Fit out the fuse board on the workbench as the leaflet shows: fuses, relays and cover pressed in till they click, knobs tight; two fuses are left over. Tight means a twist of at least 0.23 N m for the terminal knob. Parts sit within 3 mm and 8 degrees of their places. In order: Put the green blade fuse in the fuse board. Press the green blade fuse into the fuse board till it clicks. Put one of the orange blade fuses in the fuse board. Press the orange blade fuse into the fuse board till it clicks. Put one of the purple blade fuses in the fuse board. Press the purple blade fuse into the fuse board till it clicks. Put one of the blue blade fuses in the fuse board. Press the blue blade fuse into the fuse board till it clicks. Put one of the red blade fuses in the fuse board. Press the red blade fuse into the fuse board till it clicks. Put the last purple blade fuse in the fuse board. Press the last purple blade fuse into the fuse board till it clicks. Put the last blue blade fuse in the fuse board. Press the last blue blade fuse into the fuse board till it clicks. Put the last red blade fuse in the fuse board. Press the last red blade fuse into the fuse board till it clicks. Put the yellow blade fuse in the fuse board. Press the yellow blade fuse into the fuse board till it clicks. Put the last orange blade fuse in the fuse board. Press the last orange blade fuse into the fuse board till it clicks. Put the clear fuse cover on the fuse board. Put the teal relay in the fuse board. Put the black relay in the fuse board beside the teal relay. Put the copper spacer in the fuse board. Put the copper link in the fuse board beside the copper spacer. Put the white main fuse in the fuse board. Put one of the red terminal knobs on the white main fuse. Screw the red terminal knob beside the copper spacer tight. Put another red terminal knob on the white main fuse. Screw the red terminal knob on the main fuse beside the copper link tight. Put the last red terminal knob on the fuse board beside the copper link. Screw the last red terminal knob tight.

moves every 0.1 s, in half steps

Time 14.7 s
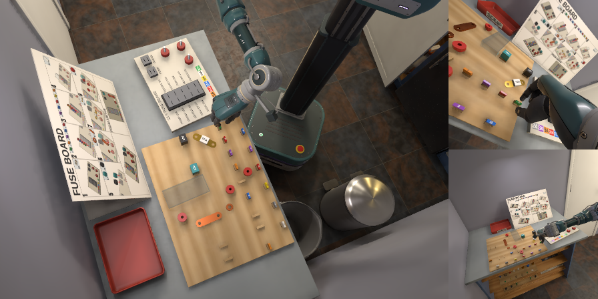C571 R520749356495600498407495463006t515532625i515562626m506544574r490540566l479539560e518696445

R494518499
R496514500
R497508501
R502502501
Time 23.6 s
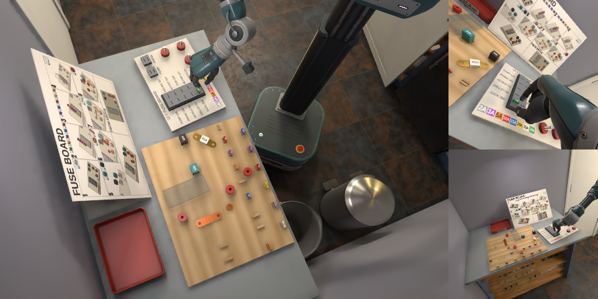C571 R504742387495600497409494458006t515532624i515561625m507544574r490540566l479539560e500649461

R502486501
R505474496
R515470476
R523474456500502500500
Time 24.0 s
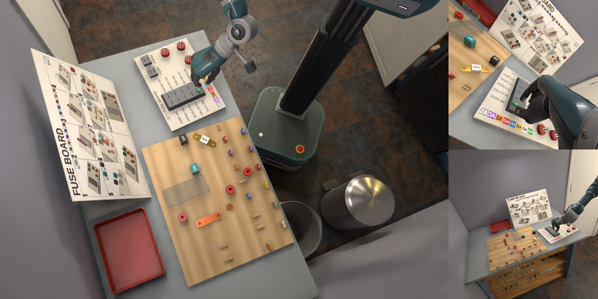C571 R505737383495600498409494458006t515532624i515561625m507544574r490540566l479539560e499646460

R533484438e541640524
R540492424e545650488
R548498410500500500500e544640451
R550498402500502500500e544624426
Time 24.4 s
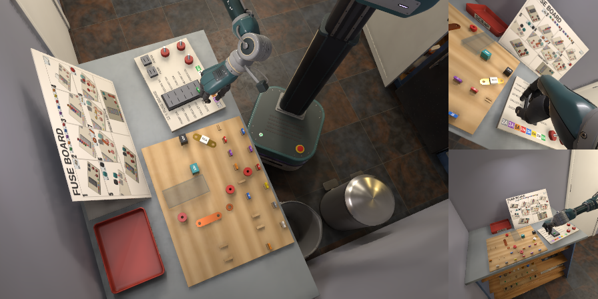C571 R513735367495600498409495459006t515532624i515561625m507544574r490540566l479539560e508677458

R551498400e542604409
R550498402
R552496403497502501500
R552494403
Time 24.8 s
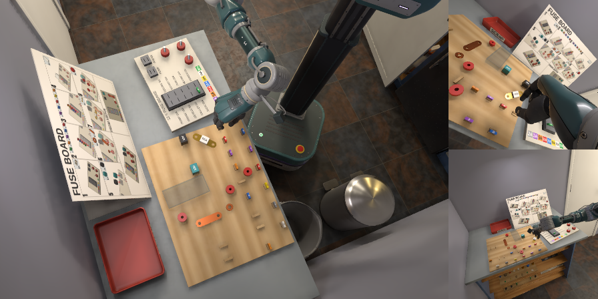C571 R523735346495600498408495461006t515532624i515561625m507544574r490540566l479539560e518696437

R550496406
R548500410500502500500
R542514421
R535528435e533512438
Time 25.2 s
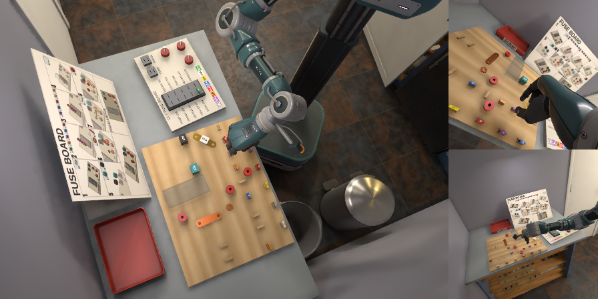C571 R532737328495600498408495462006t515532624i515561625m507544574r490540566l479539560e528704416

R523540460e521508468
R511546483497502501500
R504542497
R504532502
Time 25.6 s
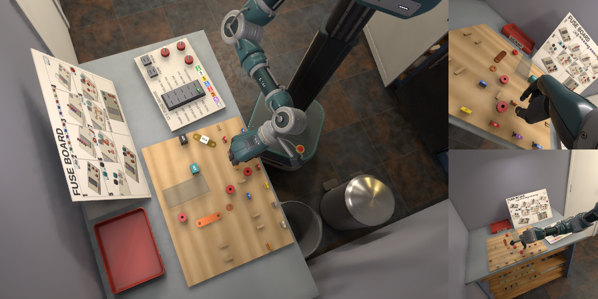C571 R534746324495600498407495463006t515532624i515561625m507544574r490540566l479539560e532706413

R504518502
hold
hold
R502498501
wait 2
R491508495502500501500
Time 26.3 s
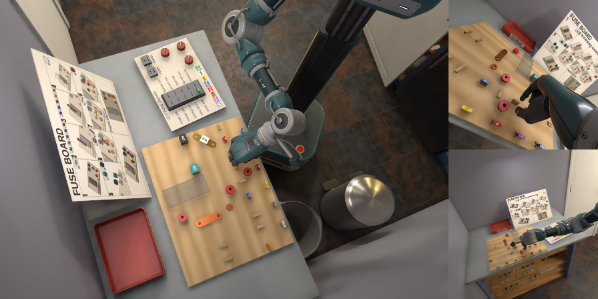C571 R534748324495600497407495463006t515532624i515561625m507544574r490540566l479539560e533706413

R484518492
R488522493
R496520498
R502512501
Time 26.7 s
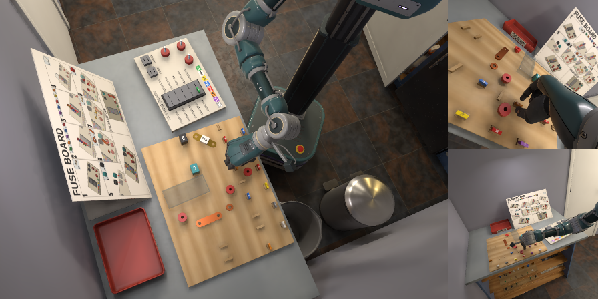C571 R531752323495600498407495463006t515532624i515561625m507544574r490540566l479539560e533707413

R504504502
hold
hold
Rt499502500i500498500
Rt500505500i501496500
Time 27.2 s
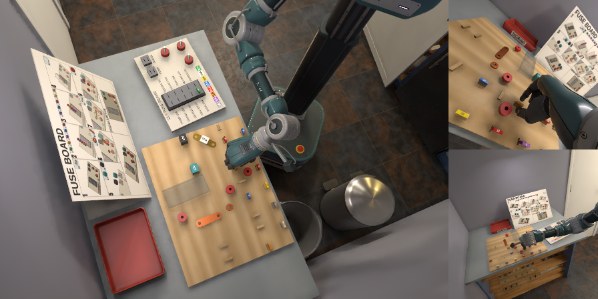C571 R531753323495600498407495463005t515533624i515560625m507544574r490540566l479539560e533707413

Ri501495500
Rt500505500i500495500
Rt500504500i500495500
Rt500504500i501495500
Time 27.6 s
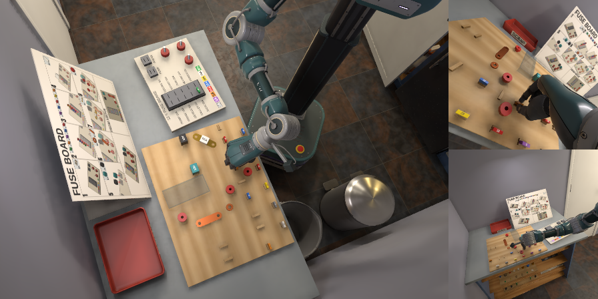C571 R531753323495600498407495463000t515538625i516555626m507544574r490540566l479539560e533707413

Rt500501499i500498499
Rt500505498i501494498m500500499r500501499l500501499
R502498501t501509497i502492497m500500497r500500497l501500497
R504486502500502500500l501501497
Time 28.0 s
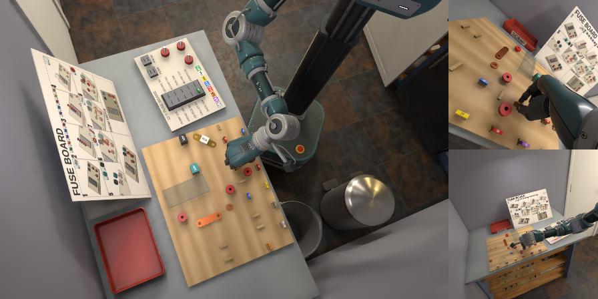C571 R531753323495600498407495463000t515539624i517555626m507544572r490540564l479539558e533707413

R504472502500504500500i501491497m500500497r500500497
R504454502500512500500m500500497r500500497l501500498
R499440506500524500500m500500497r500500497l500500498e500492475
R489434521500532500500m500500497r500500497l500500498
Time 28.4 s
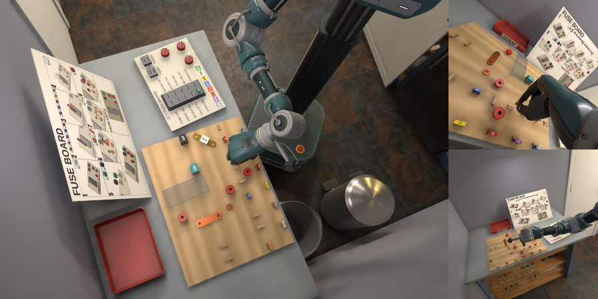C571 R531743324495600499403495475000t515539624i516554626m507544568r490540561l479540555e533706410

R478438541500534500500
R464458564502534501500m500500497r500501497l500501498
R452480581502532501500
R448494590502524501500m500500497l500501498
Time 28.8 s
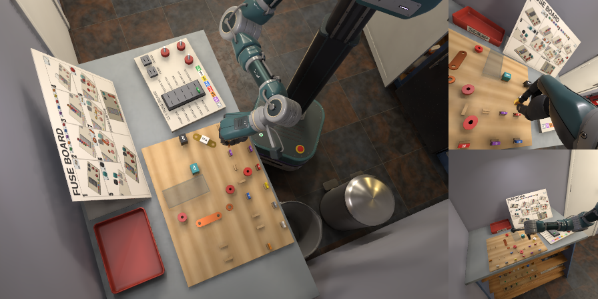C571 R522735337495600500400495498000t515539624i516554626m507544565r490541558l479541553e531705415

R447500592500516500500m500501498r500501498l500501498e464488581
R447500592500506500500e458478591
R445500591502498501500e457466602
R447502592502488501500m500500499r499502499
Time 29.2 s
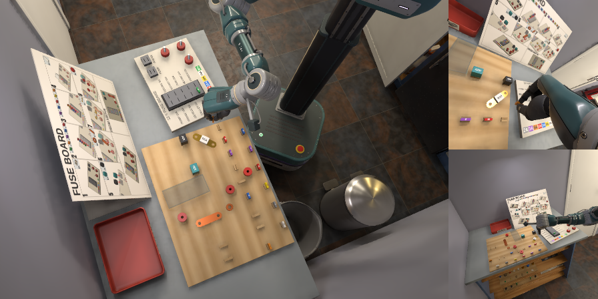C571 R510735357494600500400494500000t515539624i516554626m507545563r490542556l478542551e523701434

R448502590500478500500
R449500588501472498500
R451500583502468501500
R459506573502466501500
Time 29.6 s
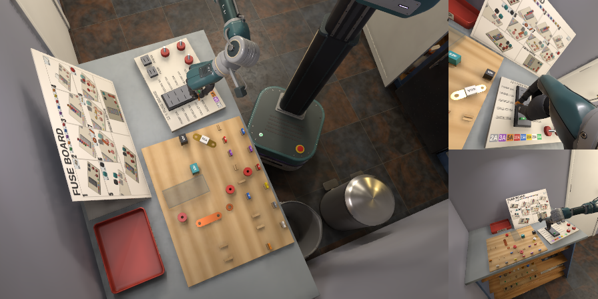C571 R499735374494600499402494479000t515539624i516554626m507545563r490543556l478542551e514684459

R465512561500468500500e479400582
R478522542500472500500e503446563
R489532526500476500500e514480542
R495534513500484500500
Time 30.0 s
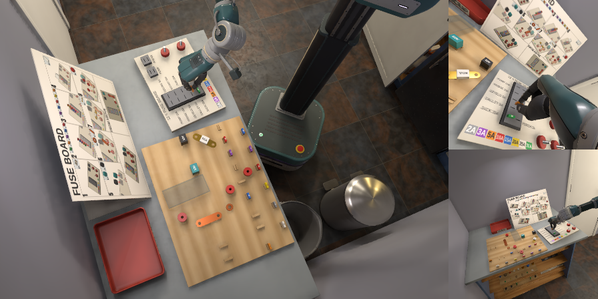C571 R495740382495600498409495460000t515539624i516554626m507545563r490543556l478542551e512671473

R498528504500492500500
R503516499
hold
hold
hold
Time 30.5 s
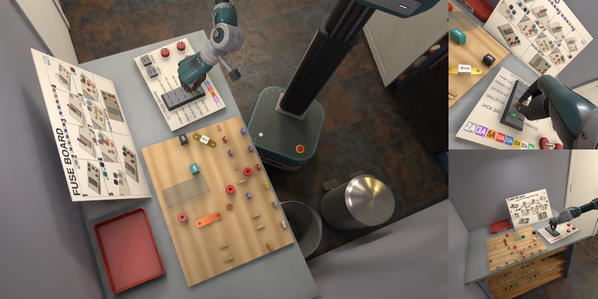C571 R494743382496600498409495458000t515539624i516554626m507545563r490543556l478542551e513672473

R503512499
R501522498
R503516499
hold
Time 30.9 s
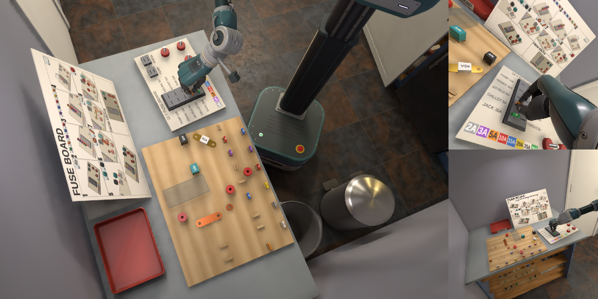C571 R494746382496600498409495458000t515539624i516554626m507545563r490543556l478542551e514674473

hold
hold
hold
R502500501
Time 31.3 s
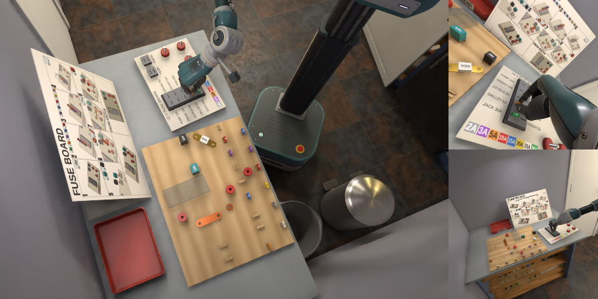C571 R494746382495600498409495458000t515539624i516554626m507545563r490543556l478542551e514674473

R502498501
R502500501
R502504501
R502506501
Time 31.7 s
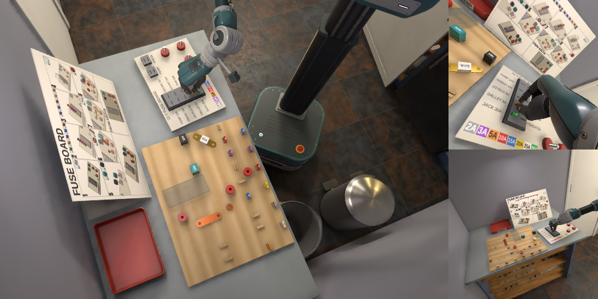C571 R494746382495600498409495458000t515539624i516554626m507545563r490543556l478542551e514674473

R502506501
hold
hold
R504508500t503513495i503487494m500500501r500500501
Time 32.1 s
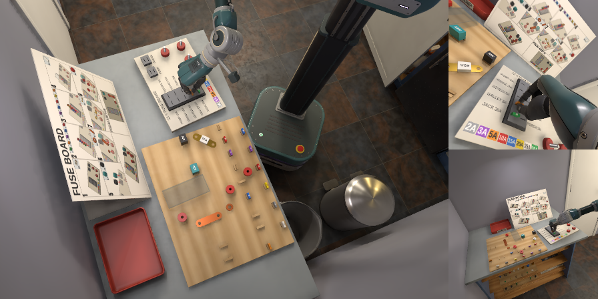C571 R494747382495600498409495458000t515539624i516554626m507545563r490543556l478542551e515674473

R504510502t504519493i504481492
R502514501i503481491
R504516502t503518493m500500499
R504514500r500500499
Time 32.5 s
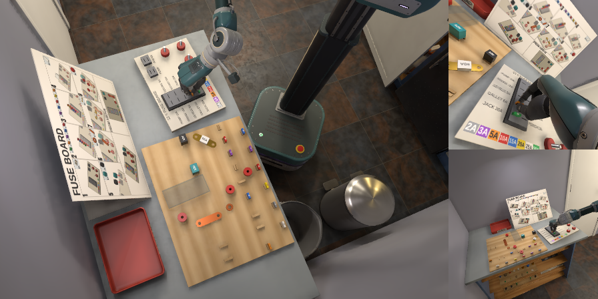C571 R494748382495600498409495458000t516540624i518554625m507545563r490543556l478542551e515675473

hold
R503504499
R503500499
hold
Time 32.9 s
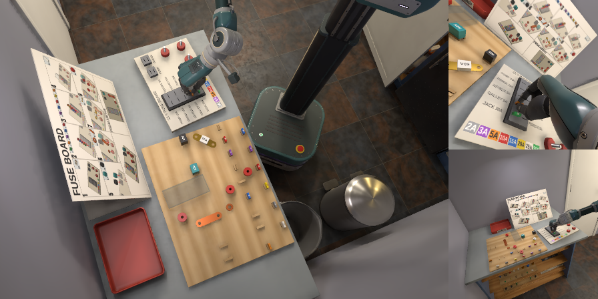C571 R494748382495600498409495458000t516540624i518554625m507545562r490543556l478542551e515675473

hold
R504500500t503514495i501485494
R503498499t501505498i500495498
R503498499t500499500i500501500
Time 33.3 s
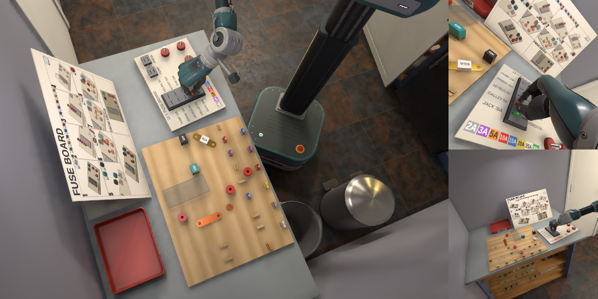C571 R494748383495600498409495458000t516539624i518554626m507545562r490543556l478542551e515675473

R503496499t500499500
Rt500499500i500501500
R503494499t500498500i500502500
R503484499t500495500i499505500m500500502r500499501l500499501e491484500
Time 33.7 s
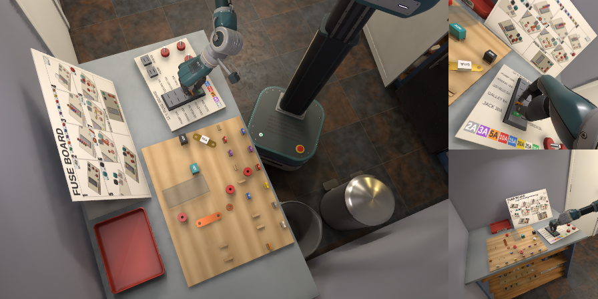C571 R494747382496600498409495458000t515537624i518556626m507545562r490543556l478542551e515675473

R506476501t500495500m500499506r500499502e488478501
R517480507t500497500i498504500m500498507r500498506l500499504
R527490512m499499507r500499504
R522500509m500500503r500498504l501499506
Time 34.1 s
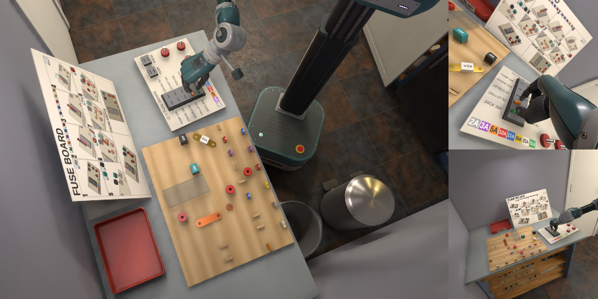C571 R497744383496600498409495458005t515532624i516561626m507543570r490541561l478540554e514672474

R509508505i499500500m500500502r500498503
R502518501m500500502r500499503l501499504
R503522499r500500502
R505516498m500500502
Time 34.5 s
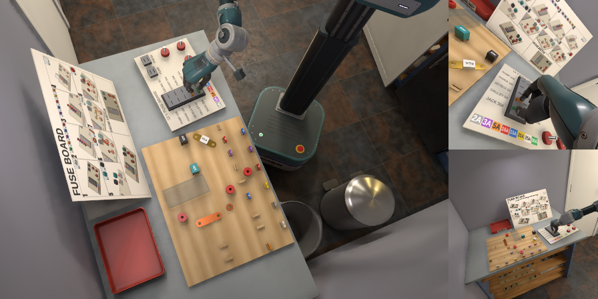C571 R498746384495600498409494458005t515532624i515561625m506543573r490539564l479539559e515674475

R506512501i500501500m500501502r500501501
R504502502r500501501
R502492501r500501501
R503480499
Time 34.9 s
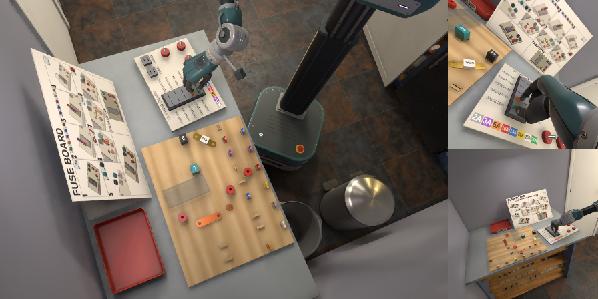C571 R498745384495600498409495458006t515532624i515562625m507544574r490540565l479539560e515673475

R504474500e488478501
R504482500
hold
hold
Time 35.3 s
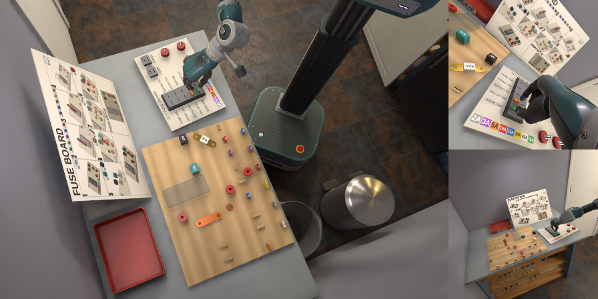C571 R498742384495600498409495458006t515532624i515562625m506544575r490540566l479539560e514671475

hold
hold
R502486501
R504474497
R516470479
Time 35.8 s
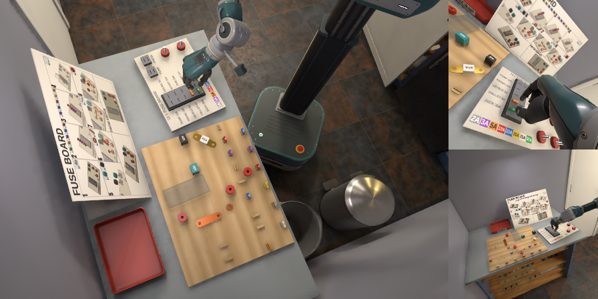C571 R498739384496600498409495458006t515532624i515562625m506544575r490540566l479539560e513670475

R531472455
R542482434502502501500e510574447
R551492421500504500500e528602431
R560498412
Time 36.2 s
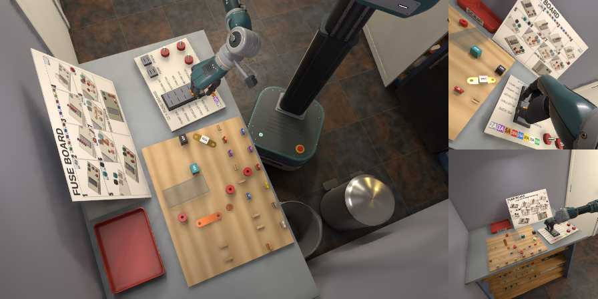C571 R506736372495600498409495460006t515532624i515562625m506544575r490540566l479539560e515683464

R562498408499502502500
R560498408
R560498408500502500500
R559500409
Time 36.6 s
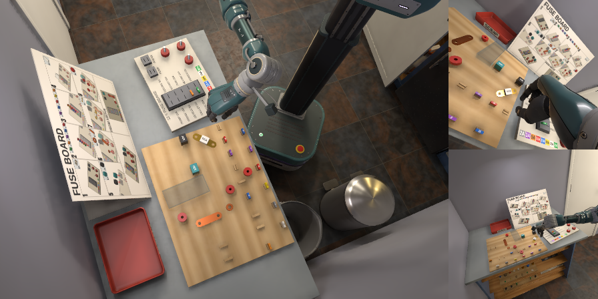C571 R518736352495600499408495461006t515532624i515562625m506544575r490540566l479539560e523700442

R559502414497502501500e538538403
R549518429
R537536447500502500500
R522546471500502500500
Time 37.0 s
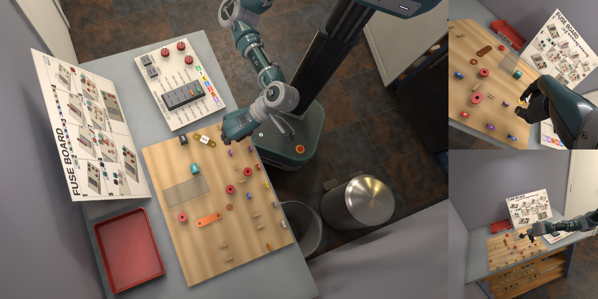C571 R528740337495600499407495462006t515532624i515562625m506544575r490540566l479539560e531707425

R511546488
R504540500
R504530502
R502516501
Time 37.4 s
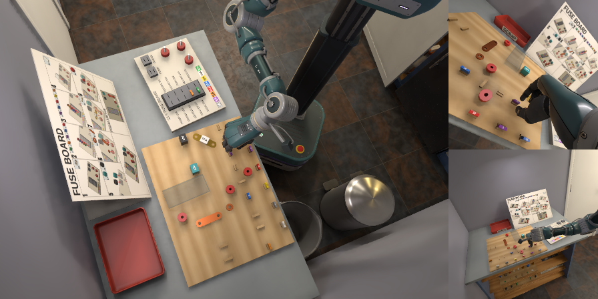C571 R529749335495600499407495463006t515532624i515562625m506544575r490540566l479539560e534709425

hold
hold
hold
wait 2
R495506497
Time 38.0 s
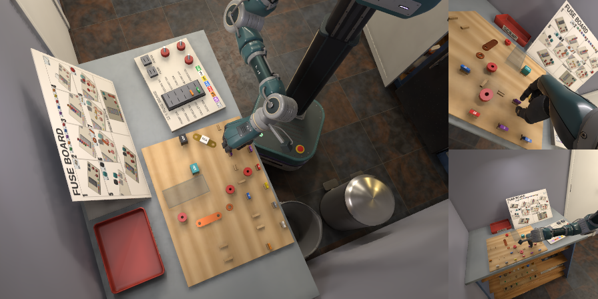C571 R529749335495600499407495463006t515532624i515562625m506544575r490540566l479539560e534709425

R490512493
R490516493
R497514496498500499500
R502508501
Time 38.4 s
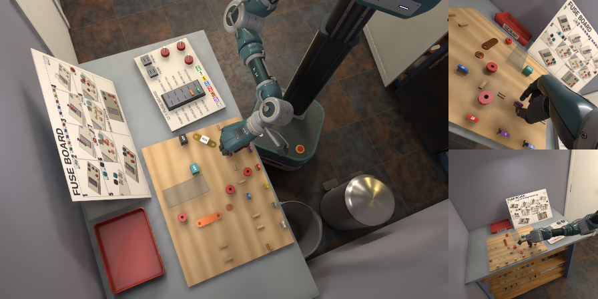C571 R527753334495600498407495463006t515532624i515562625m506544575r490540566l479539560e534709425

hold
hold
hold
Rt499504500i500495500
hold
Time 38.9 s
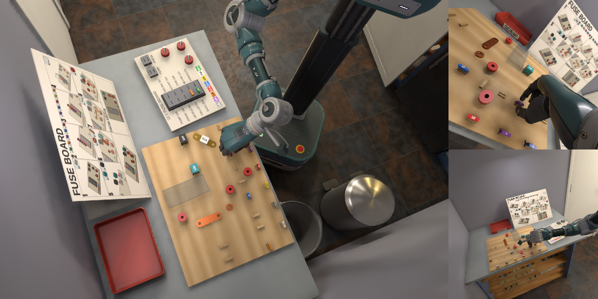C571 R527753334495600498407495463005t515533624i515561626m506544575r490540566l479539560e534710425

Rt500504500i501495500
Rt500504500i500495500
Rt500504500i500495500
Rt500504500
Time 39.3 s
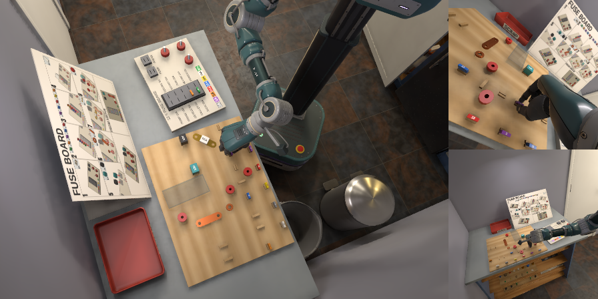C571 R527753334495600498407495463000t515538624i516556626m506544575r490540566l479539560e534710425

Rt501502499i501496498
Rt501506498i502492497m500500497r500500498l500501498
Rt501508497i502490496r500500497l501500497
Ri501491497m500500497r500500497l501500497
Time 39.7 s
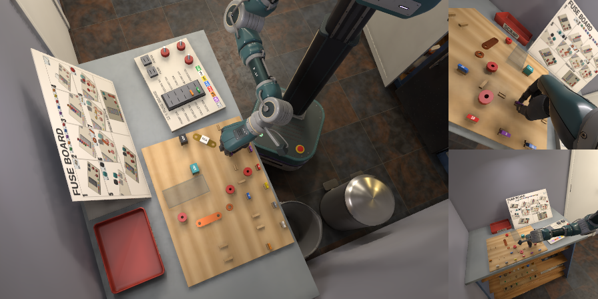C571 R527753334495600498407495463000t515538624i517554626m507544572r490540564l479539558e534710425

R502492501m500500497r500500497l501500497
R502480501m500500497r500500497
R502464501m500500497r500500497l500500498e487490495
R503448504m500500497r500500497l500500498e481488492
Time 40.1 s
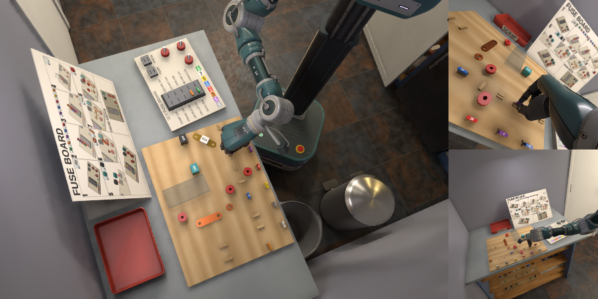C571 R527749334495600498407495463000t515539624i516554626m507544569r490540560l479539555e533709425

R492438514
R477432531500498500500m500500497r500501498l500501498
R460446554
R446472571m500500497r499501498
